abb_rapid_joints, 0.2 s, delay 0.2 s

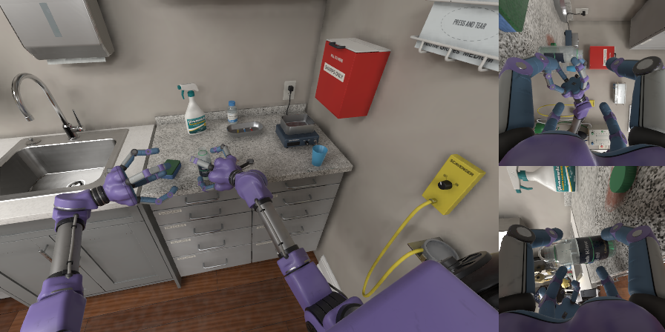R joints 12 2 95 41 -42 -151, 787 -200 975, 92 28 -26, -38 63 -68, 102, tips 0 -61 179, 61 0 179, -1 61 178, -61 0 179. L joints 40 -3 54 -121 94 -70, 748 -36 1039, 17 -98 0, 70 12 71, 124, tips 0 72 179, 72 0 179, 0 -72 179, -72 0 179. Head -27 40. Camera 96 -39 1540, 69 -35 -64, -45 -89 0
T_ROB_R: MoveAbsJ [12.2,2.4,95.0,41.1,-42.1,-151.1], vmax, fine, tool0;
T_ROB_R: g_MoveTo 101.8;
T_ROB_R: Set_thumb [0.0,-60.8,178.7];
T_ROB_R: Set_index [61.0,-0.1,178.6];
T_ROB_R: Set_middle [-0.5,60.6,178.5];
T_ROB_R: Set_ring [-61.2,0.3,179.1];
T_ROB_L: MoveAbsJ [39.5,-2.8,53.5,-120.7,93.7,-69.9], vmax, fine, tool0;
T_ROB_L: g_MoveTo 124.3;
T_ROB_L: Set_thumb [0.0,72.0,179.2];
T_ROB_L: Set_index [71.9,0.0,179.1];
T_ROB_L: Set_middle [0.0,-71.9,179.1];
T_ROB_L: Set_ring [-71.9,0.0,179.1];
Set_head [-26.9,39.6];

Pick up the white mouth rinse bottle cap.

T_ROB_R: MoveAbsJ [7.5,5.0,103.4,41.4,-45.6,-146.2], vmax, fine, tool0;
T_ROB_R: g_MoveTo 102.0;
T_ROB_R: Set_thumb [0.0,-61.3,178.8];
T_ROB_R: Set_index [61.3,-0.8,178.5];
T_ROB_R: Set_middle [-0.4,60.7,178.4];
T_ROB_R: Set_ring [-61.1,0.4,179.2];
T_ROB_L: g_MoveTo 124.6;
T_ROB_L: Set_thumb [0.0,72.0,179.3];
T_ROB_L: Set_index [72.2,0.0,179.1];
T_ROB_L: Set_middle [0.0,-72.2,179.1];
T_ROB_L: Set_ring [-72.2,0.0,179.1];
Set_head [-27.0,39.6];
